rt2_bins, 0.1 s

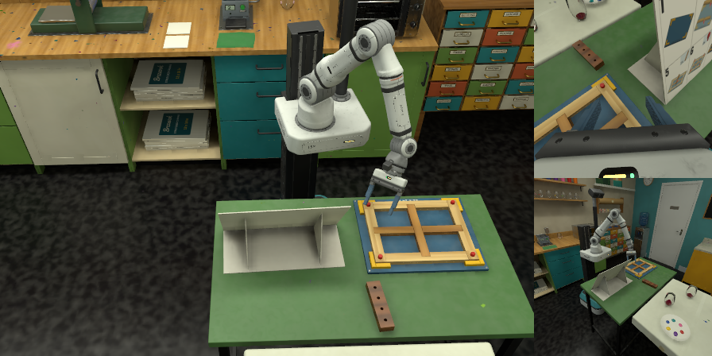R 561 88 157, 47 -46 -76, -70 -72 0, 80. Base. Camera 1663 -516 1470, -70 14 -70, 20 98 -1

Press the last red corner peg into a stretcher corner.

1 128 128 128 128 128 128 69 128 128 128
